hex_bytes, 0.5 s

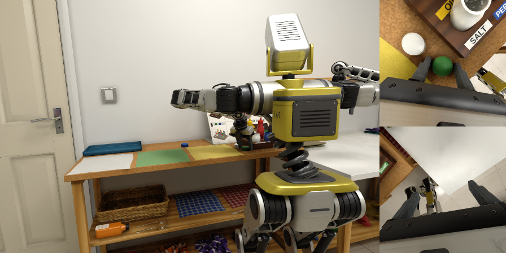R 716 109 1018, 0 100 0, 98 0 -22, 110. L 288 283 1086, 26 93 27, 71 0 -70, 53. Base. Camera 301, -1 15 99, 100 4 0

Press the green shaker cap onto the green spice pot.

800800800800800800000801802802800800800B57800800800
